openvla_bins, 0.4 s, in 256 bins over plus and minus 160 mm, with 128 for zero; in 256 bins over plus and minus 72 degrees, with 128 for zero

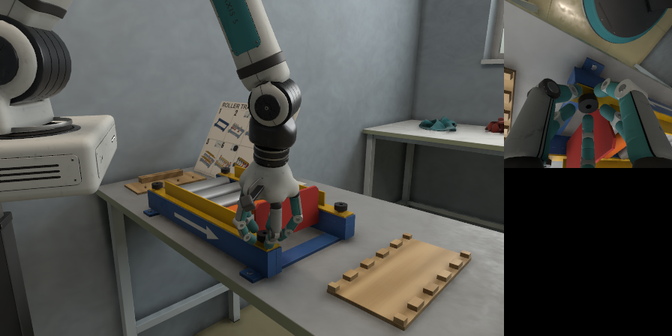R 24 120 685, -5 90 44, -24 -44 87, 38, tips 0 -27 147, 26 -9 147, 15 22 146, -16 23 147, -26 -9 147. Base. Camera 378, -2 -97 -26

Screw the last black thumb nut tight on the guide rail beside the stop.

128 129 128 131 69 99 64 128 128 128 128 128 128 128 128 128 128 128 128 128 128 128 128 128 128
